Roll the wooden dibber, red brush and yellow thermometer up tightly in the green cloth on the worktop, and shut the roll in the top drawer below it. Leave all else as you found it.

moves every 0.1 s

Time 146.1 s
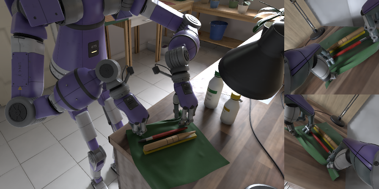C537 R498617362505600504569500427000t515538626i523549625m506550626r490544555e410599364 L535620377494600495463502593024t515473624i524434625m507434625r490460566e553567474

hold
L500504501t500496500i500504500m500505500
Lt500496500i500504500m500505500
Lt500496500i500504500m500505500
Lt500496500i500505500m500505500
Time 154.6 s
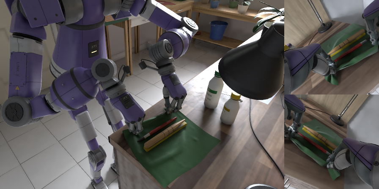C537 R495617363505600505569500427000t515538626i523548625m506550626r490544555e407599364 L526617387495600495441501581000t515462625i524450626m506451625r490457556e551572476

R495500502500499500500 L489500511501491500500e497505497
R496500502 L490500510501492500500e498504497
R497500501501498500500 L492500508500493500500e497505497
R497501501501498500500 L493501507500494501500e497505498
L496500504
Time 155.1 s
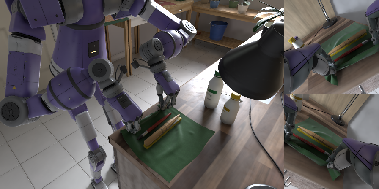C537 R493617364505600505570500429000t515538626i523548625m506550626r490544555e404598364 L522617392495600494430500571000t515462625i524450626m506451625r490457556e550574475

R499500500500499500500 L498500502501499500500
hold
hold
hold
hold
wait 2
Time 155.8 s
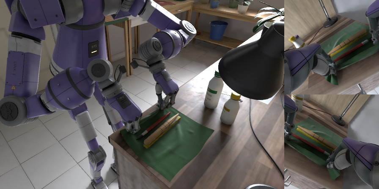C537 R493617364505600505571500430000t515538626i523548625m506550626r490544555e404598364 L521617393495600495429500571000t515462625i524450626m506451625r490457556e549575475

R502491498500499500500 L502493498500499500500
R504483496 L503487497500498500500
R507480494500499500500 L506484494501498501500
R510483492502499501500 L507486493502499502500
R512485489503499503500 L510487491502500502500
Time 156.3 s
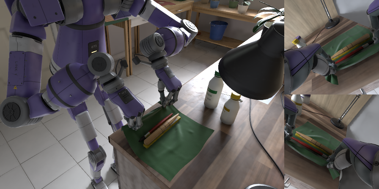C537 R495611362504600506572501431000t515538626i523548625m506550626r490544555e409596361 L523612391494600496428498569000t515462625i524450626m506451625r490457556e551572472

R514487487503500504500 L511489490503500503500
R515491486503500504500 L512492489503500503500
R516494485504500504500 L512494488503500504500
R516498484505500505500 L513497487504500504500
R516501485506500505500 L514500487504500505500
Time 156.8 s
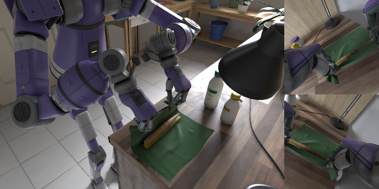C537 R503606355496599513572512431000t515538626i523549625m506550626r490544555e421593357 L529608385488599502428490569000t515462625i524450626m506451625r490457556e552569468

R516505485506500506500 L514503487505500506500
R516508485507500508500 L513505488506500507500e501493488
R514513486509500510500 L512507488507500507500
R512516488510500510500 L511509489508500508500
R507515493507500507500 L508510493508500509500
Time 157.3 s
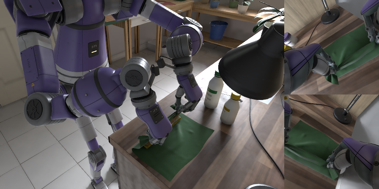C537 R509611348482594528568532435000t515538626i523549625m506550626r490544555e433589355 L535611379476596514431473567000t515462625i524450626m506451626r490457556e552567461

R504512497504500504500 L506510495507500508500
R501507500 L503507498505500505500
R500503500
hold
hold
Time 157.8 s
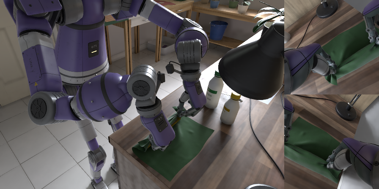C537 R510615347478593531567537436000t515538626i523549625m506550626r490544555e435588356 L536613378468592521433462564000t515462625i524450626m506451626r490457556e551567458

hold
R501500499 L502501499t501485495
R502500498t501509497i500501500m500500498r500499502 L503502497t501492497i499501500m500499499r500500502
R503500498t501495498i500508500m501512499r500499505 L504502496t500506499i501488501m501487500r500502506
R502500498t500486499i501520501m500518500r500497507 L504501495t500515499i501481500m500482500r500501507
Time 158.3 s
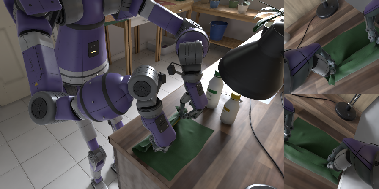C537 R511615347478593531567537436003t515537624i523552626m506557625r490542559e435588355 L537614377468592521433462564003t515463624i524445626m506444625r490459560e551567457

R502500497t500483499i501521500m500519500r500499506 L505501495t500517500i500482500m500481500r500501506
R503500497t500489500i500515499m500511500r500499505 L505501496i499488499m500489500r500501505
R503500498i499506499m500504500r500499504 L505501496
R503499498499500500500 L505500496499500499500t500501500
R504492497495500496500 L505493495495500495500
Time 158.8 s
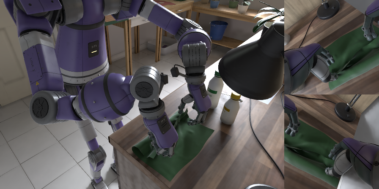C537 R512614345479593530567536435033t515523624i523571625m506571625r490540566e436587355 L540614374469593520433464565033t515477624i524429625m506429625r490460566e550567455

R505485495492500492500 L506486494491500491500
R507483493489500489500 L507483493489500488500
R509485490488500487500 L509485492488500487500
R512493488487500486500 L512492490487500487500
R514499487488500487500 L513499489488500487500
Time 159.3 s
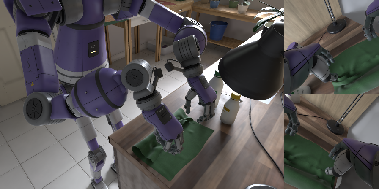C537 R518608339500600510572507431033t515523624i523571625m506571625r490540566e432588355 L546608369490600499428493569033t515477624i524429625m507429625r490460566e552566459

R510502492492500491500 L508502492492500491500
hold
hold
hold
R504511495499500500500 L506510495e500500498
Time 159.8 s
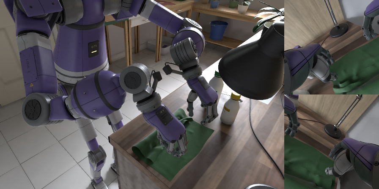C537 R520608338505600505572500431033t515523624i523571625m506571625r490540566e430590355 L547609367496600495428501569033t515477624i524429625m507429625r490460566e551567461

R508521491e500502501 L511520490499499500500e498504495
R508525492e499503502 L511524489
R506520494500500499500 L507521492
R503517498 L504517497
R501515500 L501516500
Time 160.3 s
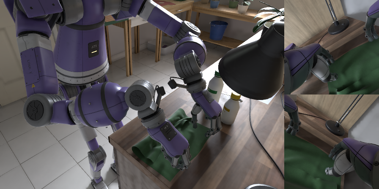C537 R523620335505600504572499431033t515523624i523571625m506571625r490540566e430591357 L551619364496600494427501569033t515477624i524429625m507429625r490460566e549570458

R500508500 L500509500
hold
hold
R500502500t500502500i500499500m500498500 L500503500500500500500t500497500i500502500m500502500
R500503500t500504500i500496500m500496500 L500504500t500495500i500504500m500504500
R500504500m500496500 Li500504500
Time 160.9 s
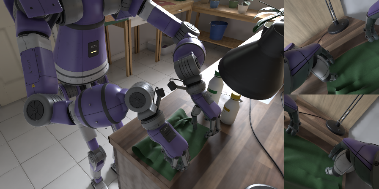C537 R523620335506600504572499431029t515524624i523569625m506568625r490540566e430592357 L551620363496600493427502569029t515476624i524431625m506432625r490460566e549571458

Rt500504500i500496500m500496500 Lt500495500i500504500m500504500
Rt500504500i500496500m500496500 Lt500495500i500504500m500504500
Rm500496500 Li500504500m500504500
Rt500504500i500496500m500496500 L501503500t501494500i500504500m500504501
Rt500505500i500496500m500496500 Lt501494500i500505500m500504501
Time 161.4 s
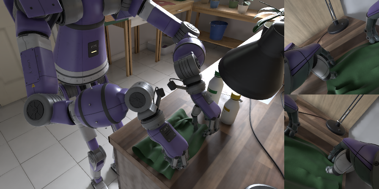C537 R523620335506600504572499431021t515527624i523563625m506562625r490540566e430592357 L551620364496600494427501569018t515471625i524438625m506439625r490460566e549571458

Ri500496500m500496500 L501504500t500494500i500505500m500505500
Rt500505500i500496500m500496500 Lt500494500i500505500m500505500
Rt500505500i500496500m500496500 Lt500494499i500505500m500505500
Rt500506500i500496500m500496500 Lt500493499i500505500m500505500
Rt500506499i500496500m500496500 Lt500494499i500505500m500505500
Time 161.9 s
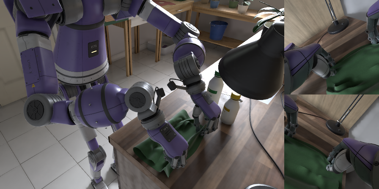C537 R523620335506600504572499431009t515532625i523557625m506556625r490540566e430592357 L551620363496600493427502569002t515464624i524446626m506447625r490460566e549571458

Rt500506499i500496500m500496500 Li500505500m500504501
Rt500506500i500496500m500496500 Lt500496500i500505499m500504500
Ri500495500m500496500 Lt500496500i500506499m500504501
Rt500505500i500495500m500496500 Lt500494500m500499500
Rt500501499i500494499m500495500 Lt500494498i499502499m500502499
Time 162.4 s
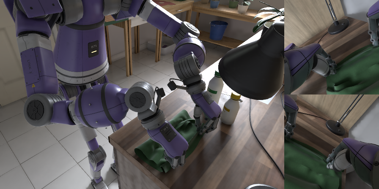C537 R523620335506600504572498431000t515536625i524552626m506550625r490540566e430592357 L551620363496600493427502569000t515462626i525451625m507450625r490460566e549571458

Rt500505499i499497499m500499500 Lt501489497i498504499m499505498r500500498
Rt500510497i499496498m500497498r500500498 Lt501485495i497507498m499508497r500500497
Rt501515496i499496498m499497498r500500497 Lr500500497
Rt501514495i499495498m499496497r500500497 L500505501r500500497
Rt501513496m499496498r500500497 Lr500500497
